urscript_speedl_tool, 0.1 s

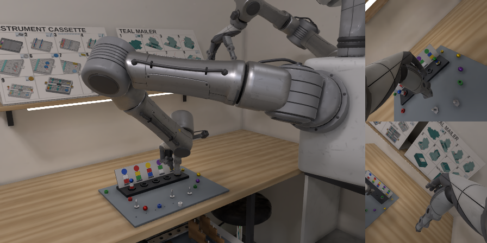R 150 45 1182, 0 100 0, -73 0 69, 104, tips 9 -10 133, 25 112 135, 7 113 135, -11 113 131. L -43 418 1008, -2 100 5, 41 5 -91, 9, tips 17 -33 123, 18 -70 124, 7 -46 80, -11 -43 71. Base. Camera 497, -1 23 97, 100 2 0

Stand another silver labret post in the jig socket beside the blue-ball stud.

speedl(in_tool([0.000, 0.000, 0.000, 0.00, 0.00, 0.00]), a=5) # right
rq_move(0) # right
set_thumb([0.000, 0.000, 0.000]) # right
set_index([0.000, 0.000, 0.000]) # right
set_middle([0.000, 0.000, 0.000]) # right
set_ring([0.000, 0.000, 0.000]) # right
speedl(in_tool([-0.103, 0.177, 0.037, 0.09, -0.10, -0.15]), a=5) # left
rq_move(231) # left
set_thumb([0.000, 0.000, 0.000]) # left
set_index([0.000, 0.000, 0.000]) # left
set_middle([0.000, 0.000, 0.000]) # left
set_ring([0.000, 0.000, 0.000]) # left
set_base([0.000, 0.000, 0.00])
